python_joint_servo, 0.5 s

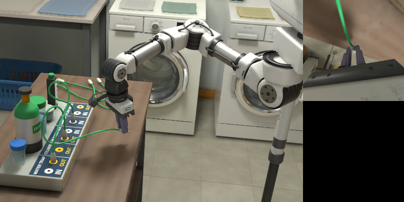R joints 58 105 -97 98 106 -91 13, 722 -100 903, -16 -8 -98, 42 -91 1, 14. Torso joints 603. Base. Camera 894 1297 1735, -17 -87 -46, -99 16 5
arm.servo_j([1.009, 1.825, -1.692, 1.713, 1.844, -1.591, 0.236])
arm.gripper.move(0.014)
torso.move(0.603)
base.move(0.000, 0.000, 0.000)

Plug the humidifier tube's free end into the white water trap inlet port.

arm.servo_j([1.373, 1.896, -1.375, 2.306, 1.777, -1.275, 0.636])
arm.gripper.move(0.000)
